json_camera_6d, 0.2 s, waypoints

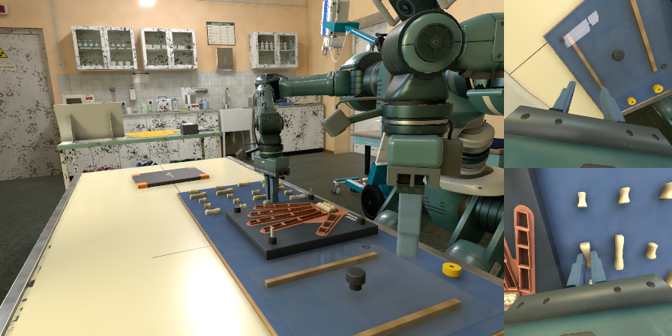R 57 85 939, 4 98 21, -51 -16 85, 12. L 181 79 387, 4 98 21, 41 -21 89, 46. Base. Camera 1034, -4 -98 -21
{"right": {"position": [0.057, 0.085, 0.939], "rotation": [-0.862, 0.142, -0.488, -0.506, -0.159, 0.848], "gripper": 0.012}, "left": {"position": [0.181, 0.079, 0.387], "rotation": [-0.910, -0.052, 0.412, 0.413, -0.206, 0.887], "gripper": 0.046}, "base": [0.000, 0.000, 0.000]}

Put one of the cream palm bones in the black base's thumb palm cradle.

{"right": {"position": [0.057, 0.084, 0.939], "rotation": [-0.864, 0.141, -0.483, -0.502, -0.160, 0.850], "gripper": 0.009}, "left": {"position": [0.181, 0.079, 0.387], "rotation": [-0.910, -0.051, 0.412, 0.413, -0.206, 0.887], "gripper": 0.046}, "base": [0.000, 0.000, 0.000]}
